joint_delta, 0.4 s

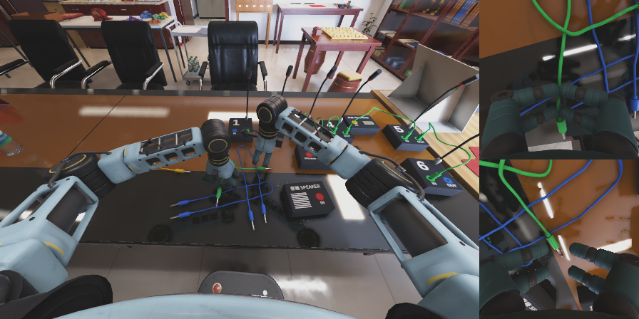R joints 68 15 -65 74 64 -101 69, 532 -58 51, 0 0 -100, 96 -29 0, 24, tips 19 -20 109, 19 20 109, -19 20 109, -19 -20 109. L joints 66 33 -75 108 71 -98 149, 424 86 40, 1 0 -100, -20 -98 0, 0, tips 19 6 109, 19 -6 109, -19 -8 110, -19 8 110. Torso joints 593. Base. Head 4 50. Camera 131 5 528, 64 4 -77, 7 -100 0

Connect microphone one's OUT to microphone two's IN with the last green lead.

R497460468475493529377501t500500500i500500500m500500500r500500500 L493561490593512505477500t500494495i500509493m500511492r500490492 B500500500 E501500
